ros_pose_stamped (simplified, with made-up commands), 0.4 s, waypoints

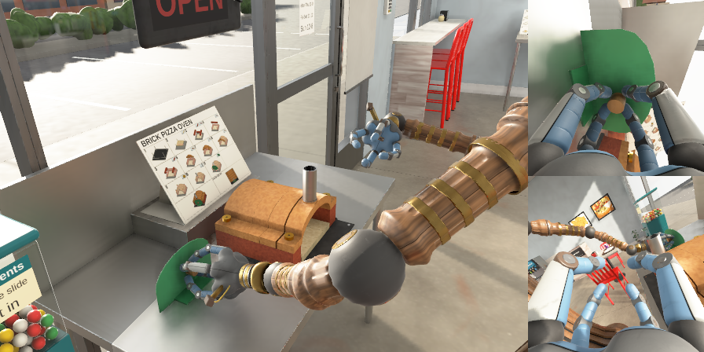R 540 -169 290, 0 100 0, 26 0 -97, 62, tips 0 -40 179, 41 0 179, 0 41 179, -40 0 179. L 860 348 68, 97 2 -24, 16 71 68, 34, tips 0 28 179, 24 0 179, 0 -25 179, -25 0 180. Base. Camera 204 1025 787, 47 -77 -43, -86 -50 -4
right_pose: {position: {x: 0.5396, y: -0.1694, z: 0.2896}, orientation: {x: -0.700, y: -0.091, z: -0.092, w: 0.702}}
right_gripper: {position: 0.0618}
right_thumb: {thumb_x: 0.0000, thumb_y: -0.0403, thumb_z: 0.1788}
right_index: {index_x: 0.0407, index_y: 0.0004, index_z: 0.1785}
right_middle: {middle_x: 0.0000, middle_y: 0.0411, middle_z: 0.1786}
right_ring: {ring_x: -0.0403, ring_y: 0.0003, ring_z: 0.1788}
left_pose: {position: {x: 0.8596, y: 0.3478, z: 0.0680}, orientation: {x: 0.293, y: 0.732, z: 0.242, w: 0.566}}
left_gripper: {position: 0.0339}
left_thumb: {thumb_x: 0.0000, thumb_y: 0.0283, thumb_z: 0.1790}
left_index: {index_x: 0.0241, index_y: 0.0001, index_z: 0.1794}
left_middle: {middle_x: 0.0003, middle_y: -0.0253, middle_z: 0.1789}
left_ring: {ring_x: -0.0248, ring_y: -0.0004, ring_z: 0.1798}
base: {forward: 0.0000, left: 0.0000, turn_left: 0.000}

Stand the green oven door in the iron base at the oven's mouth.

right_pose: {position: {x: 0.5400, y: -0.1694, z: 0.2894}, orientation: {x: -0.700, y: -0.091, z: -0.092, w: 0.702}}
right_gripper: {position: 0.0621}
right_thumb: {thumb_x: 0.0000, thumb_y: -0.0397, thumb_z: 0.1786}
right_index: {index_x: 0.0401, index_y: 0.0004, index_z: 0.1787}
right_middle: {middle_x: 0.0000, middle_y: 0.0413, middle_z: 0.1789}
right_ring: {ring_x: -0.0411, ring_y: 0.0003, ring_z: 0.1785}
left_pose: {position: {x: 0.8597, y: 0.3477, z: 0.0675}, orientation: {x: 0.293, y: 0.732, z: 0.241, w: 0.565}}
left_gripper: {position: 0.0265}
left_thumb: {thumb_x: 0.0000, thumb_y: 0.0289, thumb_z: 0.1789}
left_index: {index_x: 0.0210, index_y: 0.0002, index_z: 0.1787}
left_middle: {middle_x: 0.0003, middle_y: -0.0173, middle_z: 0.1790}
left_ring: {ring_x: -0.0242, ring_y: -0.0005, ring_z: 0.1786}
base: {forward: -0.0002, left: 0.0000, turn_left: 0.000}
